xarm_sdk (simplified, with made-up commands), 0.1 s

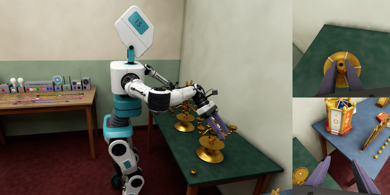R 471 -508 296, 43 -56 -71, -79 -61 0, 59. L 684 533 92, 65 28 -71, 40 -92 0, 23. Base. Camera -58 -1137 741, 19 92 -34, 98 -20 2
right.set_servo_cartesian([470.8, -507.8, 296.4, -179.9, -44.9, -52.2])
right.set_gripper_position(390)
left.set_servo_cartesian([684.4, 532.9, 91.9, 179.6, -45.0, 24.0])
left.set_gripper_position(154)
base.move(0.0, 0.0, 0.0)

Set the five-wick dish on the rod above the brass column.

right.set_servo_cartesian([472.6, -508.0, 295.2, -180.1, -44.8, -52.1])
left.set_servo_cartesian([686.4, 532.7, 90.8, 179.8, -44.9, 24.0])
left.set_gripper_position(0)
base.move(-3.2, 0.0, -0.4)
